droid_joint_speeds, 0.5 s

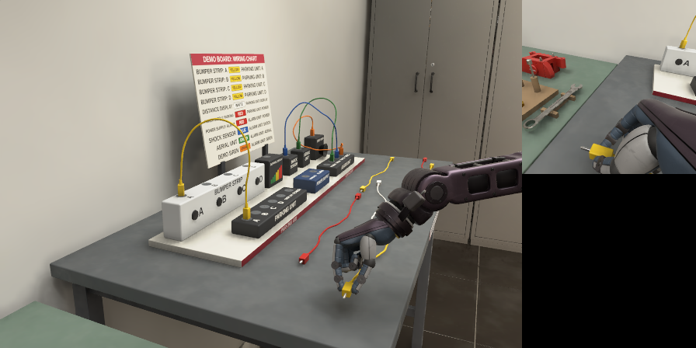R joints 117 140 -139 131 61 -34 41, 271 -339 47, 27 51 -82, 87 -50 -3, 3, tips 13 27 104, 13 48 105, 5 37 54, -8 34 49, -18 33 44. Torso joints 673. Base. Camera 447 273 396, -6 -96 -26, -100 7 -1

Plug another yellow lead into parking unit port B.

[-0.41, -0.40, 0.70, 0.18, -0.14, -0.49, 0.41, 1.00, 0.000, 0.000, 0.000, 0.000, 0.000, 0.000, 0.000, 0.000, 0.000, 0.000, 0.000, 0.000, -0.001, 0.002, -0.002, -0.001, 0.000, 0.000, 0.000]
